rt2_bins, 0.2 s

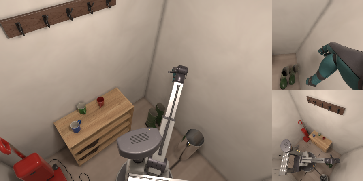R 745 -88 1088, 0 0 -100, 100 0 0, 93, tips 15 -10 122, 21 103 119, 4 105 123, -13 105 119, -28 101 98. Camera -368 244 2267, 61 -1 -79, 10 -99 9

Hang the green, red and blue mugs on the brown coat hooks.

0 128 128 128 128 128 128 0 128 128 128 128 128 128 128 128 128 128 128 128 128 128 128
